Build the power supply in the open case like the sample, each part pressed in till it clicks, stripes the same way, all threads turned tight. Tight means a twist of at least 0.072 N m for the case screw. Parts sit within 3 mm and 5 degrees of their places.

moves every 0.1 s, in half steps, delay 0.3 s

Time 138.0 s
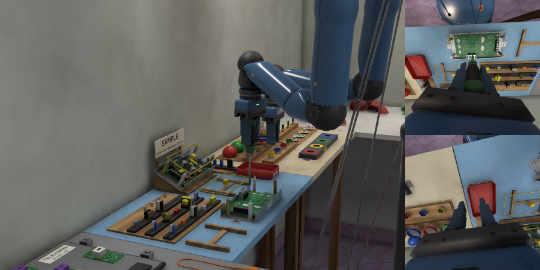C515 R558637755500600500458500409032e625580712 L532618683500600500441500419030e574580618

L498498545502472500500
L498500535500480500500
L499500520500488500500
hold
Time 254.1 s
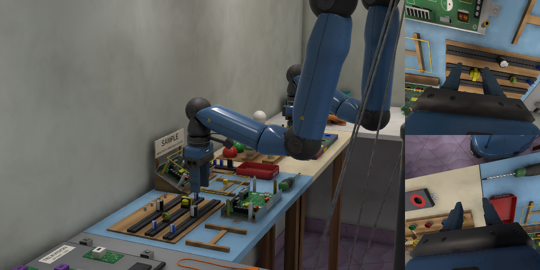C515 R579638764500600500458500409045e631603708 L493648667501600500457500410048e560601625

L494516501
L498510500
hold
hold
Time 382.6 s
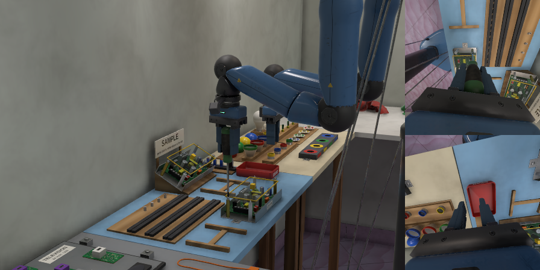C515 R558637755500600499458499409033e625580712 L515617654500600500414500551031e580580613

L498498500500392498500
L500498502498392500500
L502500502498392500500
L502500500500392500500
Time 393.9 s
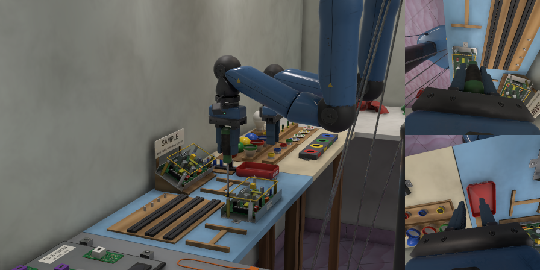C515 R558637755500600499458499409033e625580712 L515617654501600501409500542031e580580613

L500498498500394500500
L500498498500392500500
L502500500500392500500
L502500500500392500500
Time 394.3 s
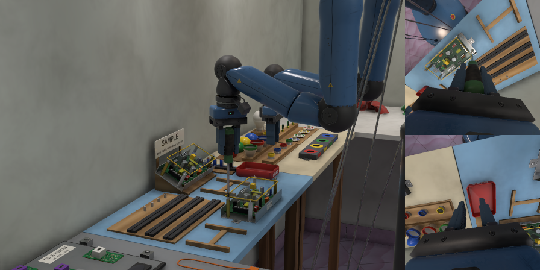C515 R558637755500600499458499409033e625580712 L515618654500600500407500462031e580580613

L502498500500392500500
L502498500500392500500
L502500500500392500500
L500500500500392500500
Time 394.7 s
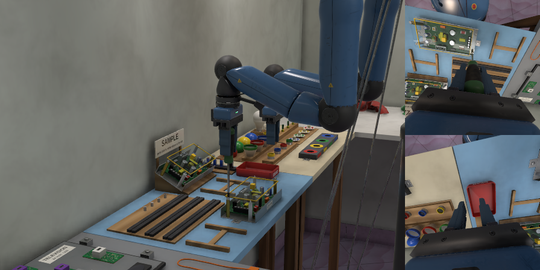C515 R558637755500600499458499409033e625580712 L515618654500600500466500406031e580580613

L500500500500392500500
L500498500500392500500
L500498500500394500500
L500498500500394500500
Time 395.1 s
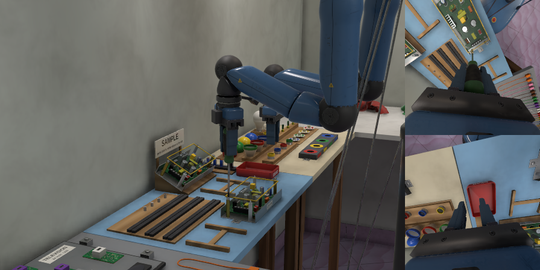C515 R558637755500600499458499409033e625580712 L516618654500600500546500411031e580580613

L502500500500392500500
L502500502500400500500
L500504502500438500500
L500506500500486500500
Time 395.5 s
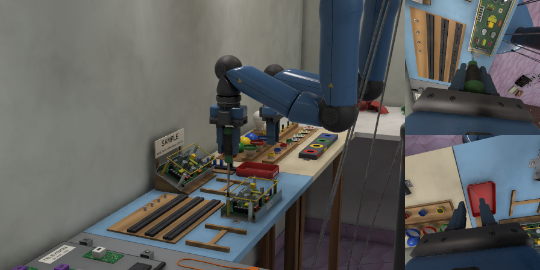C515 R558637755500600499458499409033e625580712 L516617654500600500596500474031e580580613

L502506500500544500500
L502506500500588500500
L497506496502606498500
L497504496502610498500
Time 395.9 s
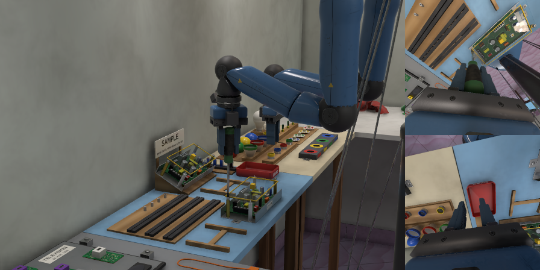C515 R558637755500600499458499409033e625580712 L516618654500600500598500520031e580580613

L500504500500610500500
L500504500500610500500
L500504500500610500500
L500504500500610500500
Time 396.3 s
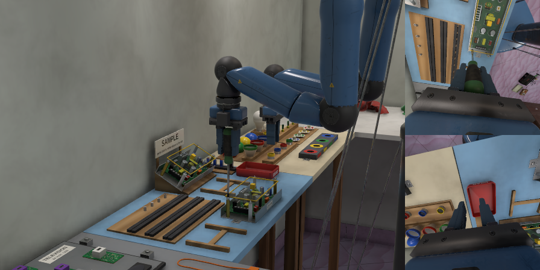C515 R558637755500600499458499409033e625580712 L515618654500600501586500449031e581580613

L500504500500610500500
L498504500500610498500
L498504500500610498500
L500504502500610500500
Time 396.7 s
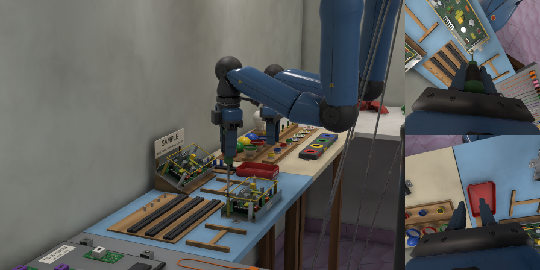C515 R558637755500600499458499409033e625580712 L515618654500600500520500402031e581580612

L500504502500610500500
L500504498502610500500
L502504500502610500500
L502504502500610500500
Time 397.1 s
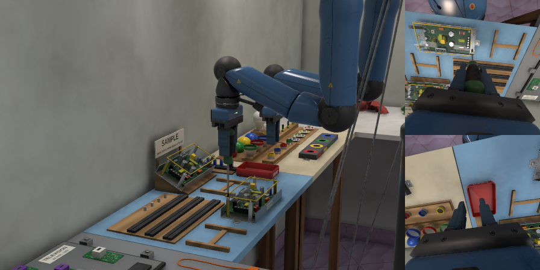C515 R558637755500600499458499409033e625580712 L515618654500600500441500419031e580580613

L502504502500610500500
L500504502500606498500
L500504502500580498500
L502504498502554500500
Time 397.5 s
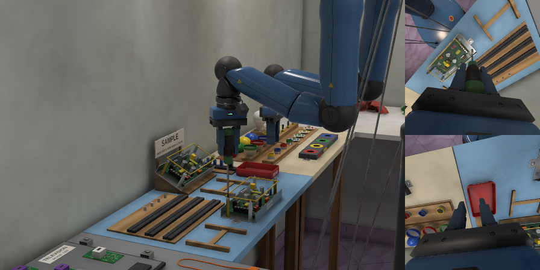C515 R558637755500600499458499409033e625580712 L515618654500600500401500489031e580580613

L502504498502544500500
L502504500500538500500
L502504500500524500500
hold
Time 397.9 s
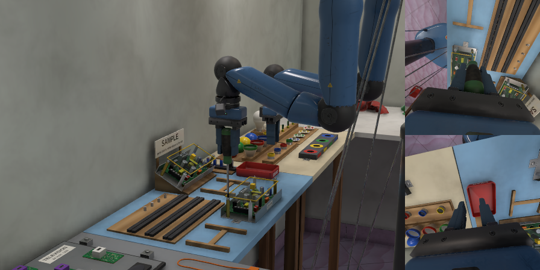C515 R558637755500600499458499409033e625580712 L515618654500600500412500548031e580580613

hold
L500504500500530498500
L500504502500554498500
L500504502500540498500
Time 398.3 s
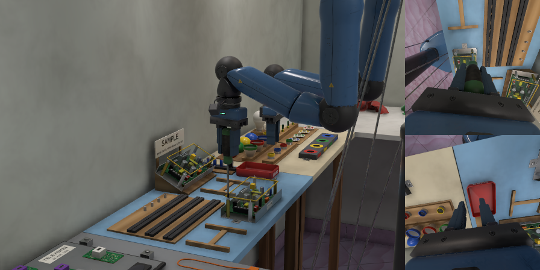C515 R558637755500600499458499409033e625580712 L515618654499600500422499562031e581580612

L500504500
hold
hold
L502500498502498500500
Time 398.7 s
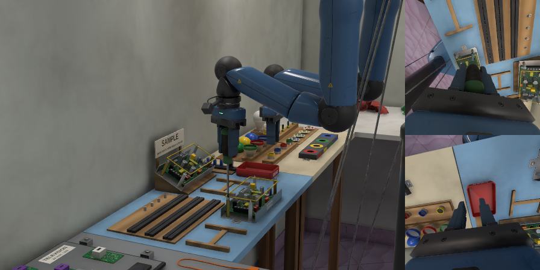C515 R558637755500600499458499409033e625580712 L515618655500600500439500580031e580580613

L502494498502492500500
L502486500500488500500
L498482500500482498500
L498488500500456498500
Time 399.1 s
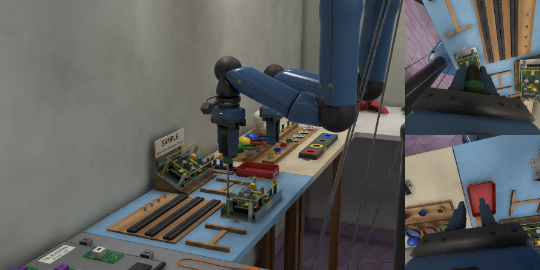C515 R558637755500600499458499409033e625580712 L515618654500600500439500580031e580580613

L500496502498430500500
L500498502498420500500
L500498500500418500500
L500500498500416500500
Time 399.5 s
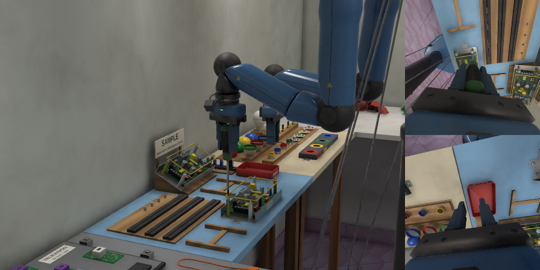C515 R558637755500600499458499409033e625580712 L515615654501600501425500566031e579580613

L500500498500422500500
L502500498500452500500
hold
L500498500500498500500
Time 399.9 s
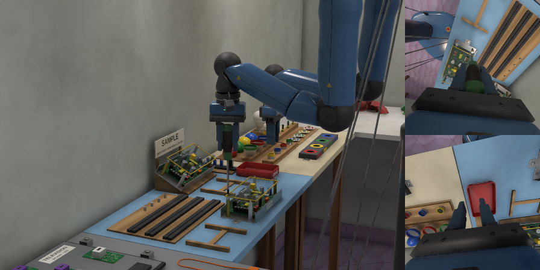C515 R558637755500600499458499409033e625580712 L515615654500600500400500509031e579580613

hold
hold
L502496500500496502500
L506492497503494504500
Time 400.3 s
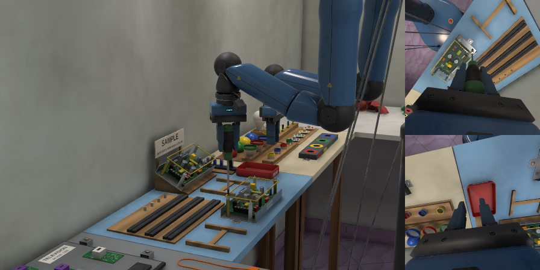C515 R558637755500600499458499409033e625580712 L515615654500600500401500487031e579580613

L504492497502492502500
L506496501500490502500
L511498504500486500500
L517498507500480500500
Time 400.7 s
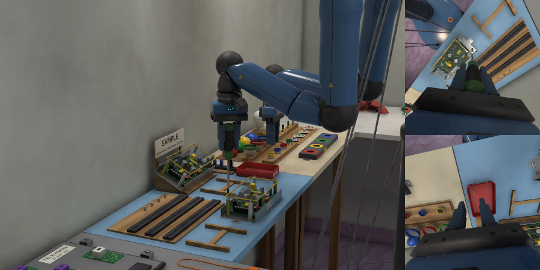C515 R558637755500600499458499409033e625580712 L516614654499600501401499484031e580580613

L522498508500472500500
L526498508502468500500
L526500508502466498500
L526500508502466498500
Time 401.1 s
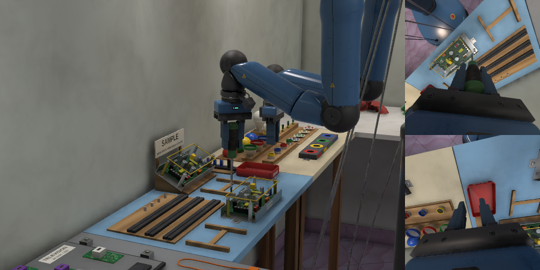C515 R558637755500600499458499409033e625580712 L519614655498600501404499471031e582580612

L528498511500466500500
L528498511500466500500
L526500508502466498500
L526500508502466498500
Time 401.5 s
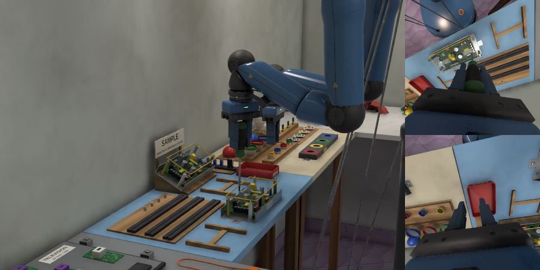C515 R558637755500600499458499409033e625580712 L524614657499600501415500447031e584580609

L528500511500466500500
L528498511500466500500
L526498508502466498500
L526500510502464498500
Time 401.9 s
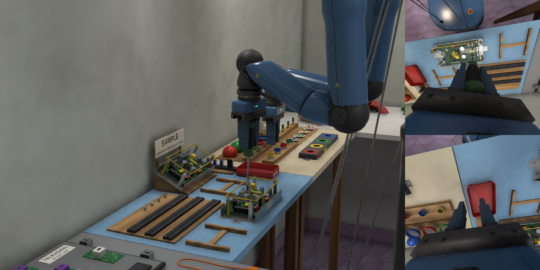C515 R558637755500600499458499409033e625580712 L530614659499600501433500426031e586579606

L531500513502464500500
L535500524500468500500
L537500548500472498500
L541500574500478498500
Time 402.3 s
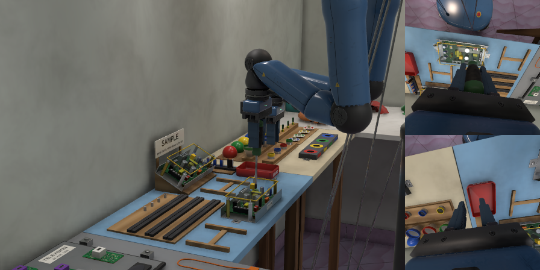C515 R558637755500600499458499409033e625580712 L536614662499600502455501411031e587579603

L542500588500486498500
L540500592
L535500587
L531500576
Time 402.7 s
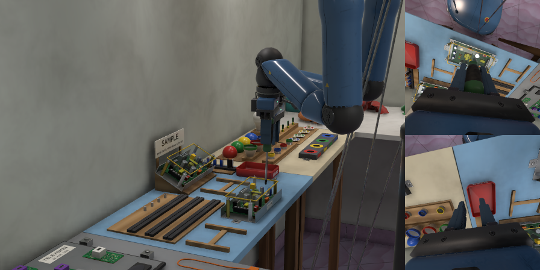C515 R558637755500600500458500409033e625580712 L545614674499600501473501404031e582579605

L524500555
L514500532
L504498513
L501498504
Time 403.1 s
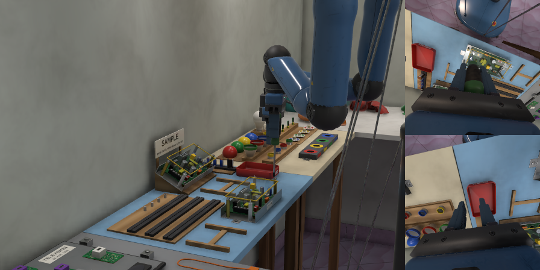C515 R558637755500600499458499409033e625580712 L553615692499600501474501403031e575580617

hold
hold
L498506500
L496512503498500498500
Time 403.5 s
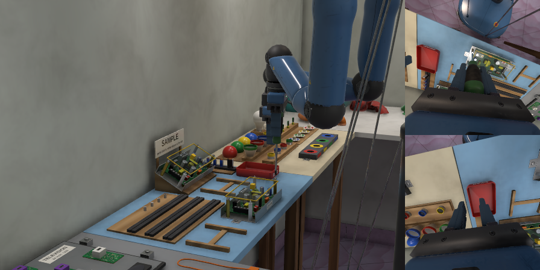C515 R558637755500600499458500409033e625580712 L554615695500600501474501403031e574580621

L496514501
L498510500
hold
L500504500
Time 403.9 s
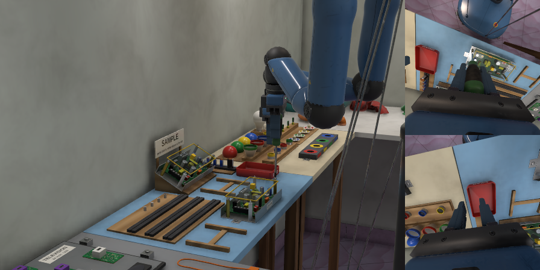C515 R558637755500600499458499409033e625580712 L553616695500600500474500403031e574580621

hold
hold
hold
L502506500500508502500
L502506500500544502500
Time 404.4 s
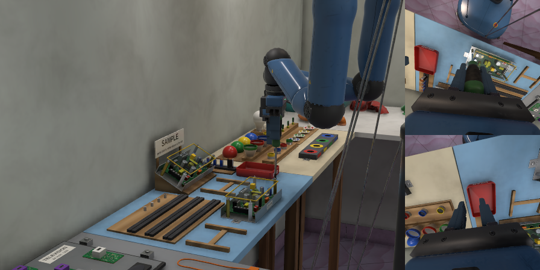C515 R558637755500600500458500409033e625580712 L553617695501600500474500403031e574580621

L498506500500584500500
L498506500500602500500
L498504502500606500500
L498504502500608500500
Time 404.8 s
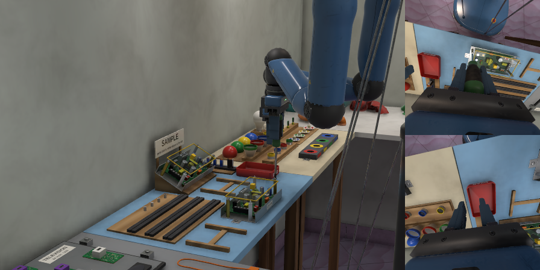C515 R558637755500600500458499409033e625580712 L553617695500600500452500412031e574580621

L498504498502606500500
L498504500502606500500
L502504502500606502500
L502504502500606502500
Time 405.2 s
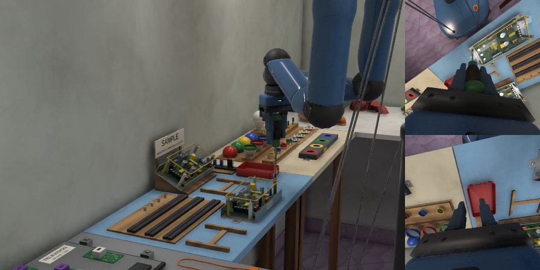C515 R558637755500600499458499409033e625580712 L553617696501600499403501474031e574580622

L498502500502606500500
L500502500502606500500
L502502498502606502500
L502502498502606502500
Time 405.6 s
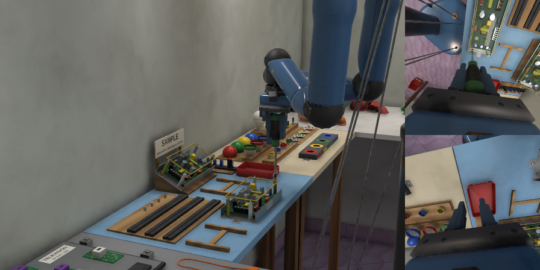C515 R558637755500600500458499409033e625580712 L553617696500600499414501551031e574580622

L500502502500606500500
L498502502500608500500
L500502502500608500500
L502502498502606502500
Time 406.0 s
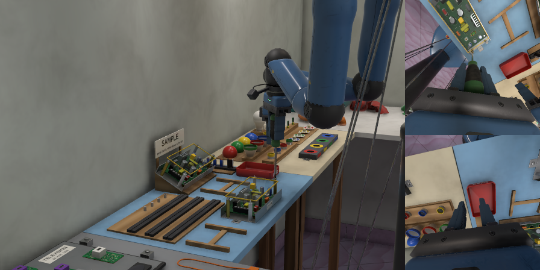C515 R558637755500600499458499409033e625580712 L554617696500600500478500598031e574580621

L500502500502598500500
L500502498502562500500
hold
hold
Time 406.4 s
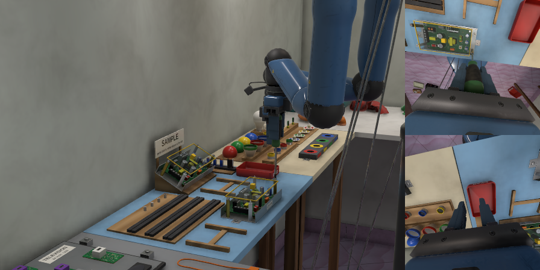C515 R558637755500600499458499409033e625580712 L554617696500600500555500583031e574580622

hold
L500498500
L498496502500492500500
L500496502500454500500
L500496502500414502500
